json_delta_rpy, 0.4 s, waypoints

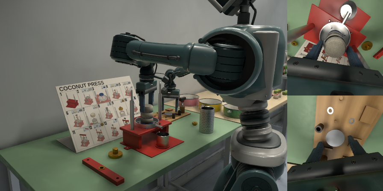R 433 -450 49, 0 0 -100, 99 17 0, 70. L 414 -76 163, 0 0 -100, 9 100 0, 67. Base. Camera -38 929 485, 41 -88 -24, -91 -42 0

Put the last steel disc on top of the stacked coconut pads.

{"right": {"position": {"x": 0.0, "y": 0.0, "z": 0.1}}, "left": {"position": {"x": -2.7, "y": 0.9, "z": 15.9}}, "base": {"forward": -0.1, "left": 0.1, "turn_left": 0.0}}
